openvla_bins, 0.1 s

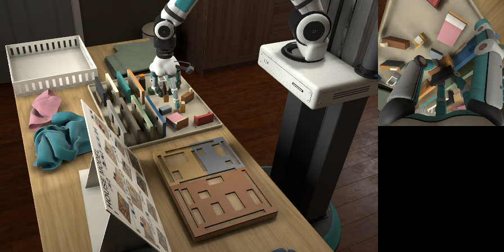R -89 -124 1423, -4 80 60, -98 9 -17, 16, tips 0 -16 146, 95 -31 142, 9 13 146, -9 13 146, -95 -31 142. Base. Camera 867, 3 -80 -60

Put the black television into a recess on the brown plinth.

133 141 110 127 126 127 2 128 128 128 127 128 129 128 128 128 128 128 128 129 128 129 128 128 128
